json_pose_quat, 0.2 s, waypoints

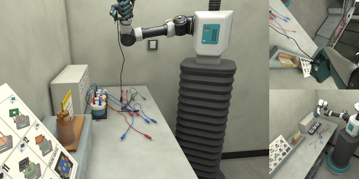R 457 -401 529, 78 -25 -57, 0 91 -41, 0, tips 18 35 107, 19 54 109, 7 45 63, -10 43 55, -22 42 50. Base. Camera 1283 35 512, -87 -36 -33, -38 92 0
{"arm": {"position": [0.457, -0.401, 0.529], "rotation": [0.426, -0.093, 0.880, -0.188], "gripper": 0.000, "thumb": [0.018, 0.035, 0.107], "index": [0.019, 0.054, 0.109], "middle": [0.007, 0.045, 0.063], "ring": [-0.010, 0.043, 0.055], "little": [-0.022, 0.042, 0.050]}, "base": [0.000, 0.000, 0.000]}

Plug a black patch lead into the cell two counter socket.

{"arm": {"position": [0.459, -0.400, 0.533], "rotation": [0.432, -0.086, 0.879, -0.182], "thumb": [0.019, 0.050, 0.097], "index": [0.024, 0.035, 0.094], "middle": [0.007, 0.045, 0.062], "ring": [-0.010, 0.044, 0.054], "little": [-0.021, 0.041, 0.051]}}
